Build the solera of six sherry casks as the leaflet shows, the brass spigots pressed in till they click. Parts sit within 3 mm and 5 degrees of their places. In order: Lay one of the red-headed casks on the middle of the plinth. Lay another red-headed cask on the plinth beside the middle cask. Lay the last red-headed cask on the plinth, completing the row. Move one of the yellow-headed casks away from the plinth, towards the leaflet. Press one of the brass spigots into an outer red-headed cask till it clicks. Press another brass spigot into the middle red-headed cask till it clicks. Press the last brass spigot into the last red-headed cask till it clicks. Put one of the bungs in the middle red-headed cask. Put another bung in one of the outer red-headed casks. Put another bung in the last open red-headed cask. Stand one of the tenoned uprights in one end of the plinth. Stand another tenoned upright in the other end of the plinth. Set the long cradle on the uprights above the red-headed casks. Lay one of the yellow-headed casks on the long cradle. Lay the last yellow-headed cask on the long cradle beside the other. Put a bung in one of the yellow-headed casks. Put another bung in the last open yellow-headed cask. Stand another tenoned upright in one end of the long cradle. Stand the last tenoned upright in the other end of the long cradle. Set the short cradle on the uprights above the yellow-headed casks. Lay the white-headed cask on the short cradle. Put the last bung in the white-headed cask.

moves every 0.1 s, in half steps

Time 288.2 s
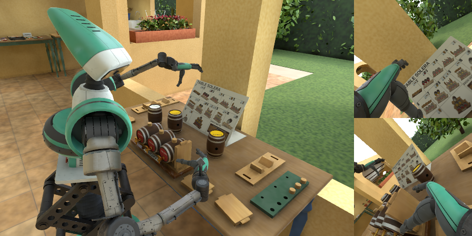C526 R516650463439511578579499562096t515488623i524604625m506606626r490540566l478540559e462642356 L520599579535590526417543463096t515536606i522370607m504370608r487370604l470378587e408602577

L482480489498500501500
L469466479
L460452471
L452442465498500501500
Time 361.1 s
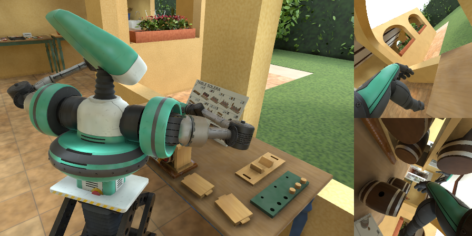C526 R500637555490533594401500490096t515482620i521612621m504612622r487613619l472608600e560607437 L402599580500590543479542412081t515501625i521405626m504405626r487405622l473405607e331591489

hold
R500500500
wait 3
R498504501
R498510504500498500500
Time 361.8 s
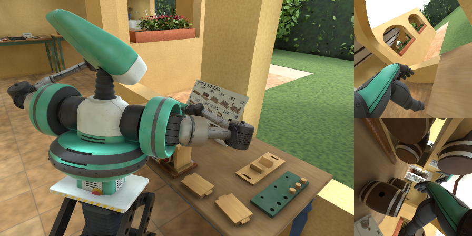C526 R500637555490533594401500490096t515482620i521612621m504612622r487613619l472608600e559608437 L402599580500590543479542412081t515501625i521405626m504405626r487405622l473405607e331591489

R498520507
R495528510498498501500
R496538511
R496546514e479540510
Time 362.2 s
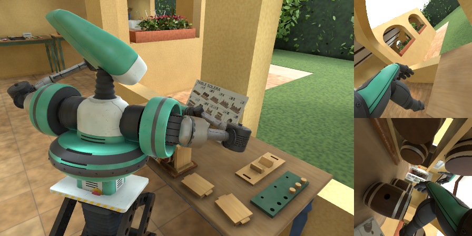C526 R499643557489534594401499489096t515482620i521612621m504612622r487613619l472608600e557612439 L402599580500590543479542412081t515501625i521405626m504405626r487405622l473405607e331591489

R496552514e477548509
R496554514e474548509
R499552514e474542509
R499544514e472536508
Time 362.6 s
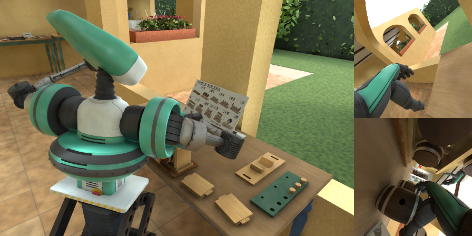C526 R498654561489534594401499489096t515482620i521612621m504612622r487613619l472608600e552622441 L402599580500590543479542412081t515501625i521405626m504405626r487405622l473405607e331592489

R498536510e475530508
R498526507499498498500e481524506
R500516506e488514505
R500508506500500500500e494506502
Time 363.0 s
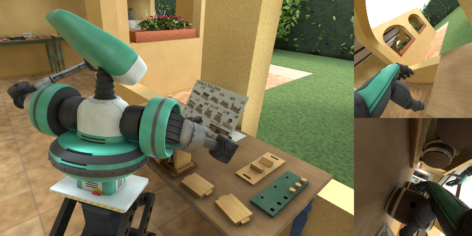C526 R498660563488534593401500488096t515482620i521612621m504612622r487613619l472608600e548627442 L402599580500590543479542412081t515501625i521405626m504405626r487405622l473405607e331592489

hold
hold
hold
Rt500505503i500496503m500495503r501494503l500492505
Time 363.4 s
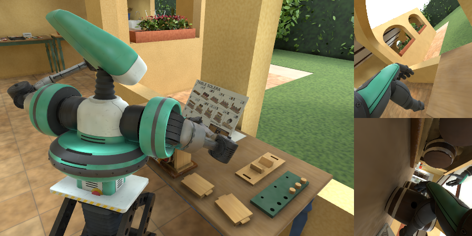C526 R498660563489534593401500488096t515482620i521612621m504612622r487613619l472608600e547627442 L402599580500590543479542412081t515501625i521405626m504405626r487405622l473405607e331592489

Rt500511505i500490505m500489504r501488503l500488507
Rt500512504i500488504m500488503r500487502l500489506
Rt500513502i500487502m500489501r500489501l500491504
Ri500490501m500489500r500489500l500491503
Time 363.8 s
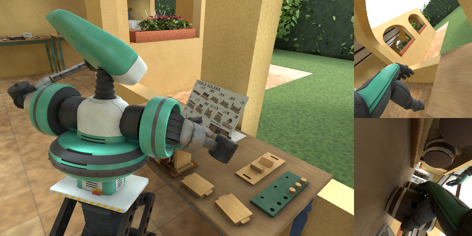C526 R498660563489534593401500488090t515493624i521598625m504599625r488599621l472595607e547627442 L402599580500590543479542412081t515501625i521405626m504405626r487405622l473405607e331592489

Rt500493498i500495500m500494500r500498500l500502499
Rt500510502i500494501m500498500r500498500l500502499
Rt500532503i499487502m500497500r500497500l500504499
Rt501549500i499481502m500493500r500493501l500500501
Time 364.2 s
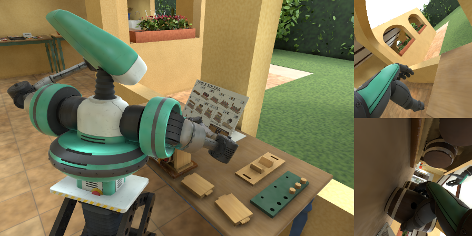C526 R498660563489534593401500488088t515494624i521596626m504597625r487597621l472597606e547627442 L402599580500590543479542412081t515501625i521405626m504405626r487405622l473405607e331592489

Rt501545500i499479502m500491500
Rt502548500i500472499m500483499l500499500
Rl500497501
Rt502548499l500497501
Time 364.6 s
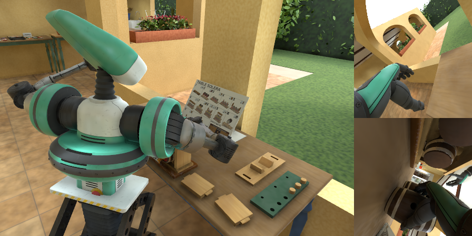C526 R498660563489534593401500488087t516493625i521594626m504596626r487596622l472593608e548627442 L402599580500590543479542412081t515501625i521405626m504405626r487405622l473405607e331592489

Ri499475499m500486499l500497501
hold
hold
R500498500
R500492500
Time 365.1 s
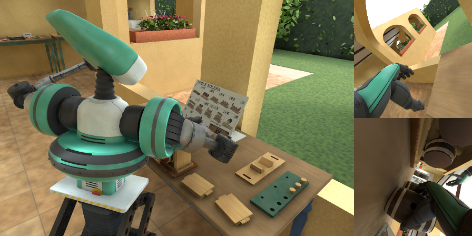C526 R498660563489534594401500488086t516493625i521594625m503595626r487595622l472591608e548627442 L402599580500590543479542412081t515501625i521405626m504405626r487405622l473405607e331592489

R500482500t500550499r501494500
R500472500
R500460500t496550498i500474499m501486499
R499456498t494549498r501494500
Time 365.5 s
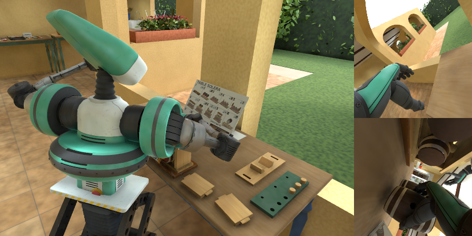C526 R498654563489534593401500488086t519494625i521595625m504595626r487595622l472591609e549624442 L402599580500590543479542412081t515501625i521405626m504405626r487405622l473405607e331592489

R500460497
R502470499
R500482500t493549499l500501500
R500490500
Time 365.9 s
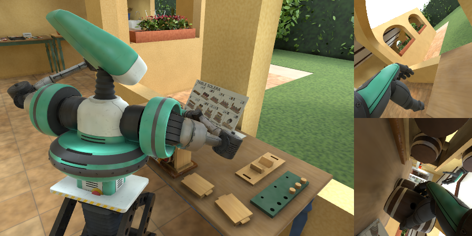C526 R498649563489534593401500488086t517493625i521595625m504595626r488595622l472592608e551622442 L402599580500590543479542412081t515501625i521405626m504405626r487405622l473405607e331592489

R500494500
Rl500501500
hold
hold
R499492498 L499494498
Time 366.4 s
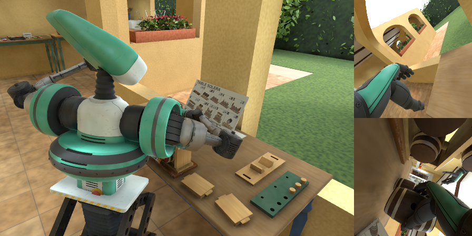C526 R498649563489534593401500488087t515493625i521594625m504595626r488596621l473593608e551621442 L402599580500590543479542412081t515501625i521405626m504405626r487405622l473405607e331592489

R499480498e486508493 L500482497e503496500
R499464498502500499500e471512488 L499466496e507488499
R499452498e461504488 L499454496e509478498
R499446496e463492490 L499446496502500499500e510474499
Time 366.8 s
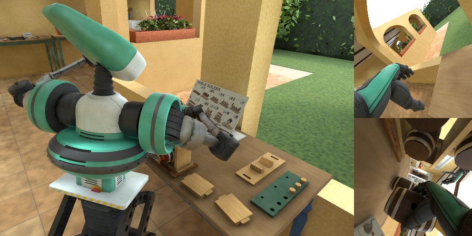C526 R498642563489533594401500488087t515493625i521594625m504595626r488596621l473593608e546623441 L402593580500590543479542412081t515501625i521405626m504405626r487405622l473405607e332589489

R499446498e465484493 L500446497e511472501
R500452500e469478495 L499454498e510470499
R500458500t498549499l499500500e473474496 L500458500e509470498
R499458498e475470495 L500458500e509470498
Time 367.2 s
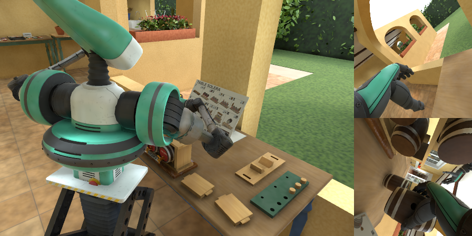C526 R498632563489533594401500488087t515493625i521594625m504595626r488596621l473593608e540618440 L402582579501590544479543412081t515501625i521405626m504405626r487405622l473405607e334583488

R497458497e476468497 L500458500e509468498
R499456498e475468498 L500458500501500502500e509466498
R500458500e476468499 L500458500e510468499
R500458500e477466498 L500460500e509470498
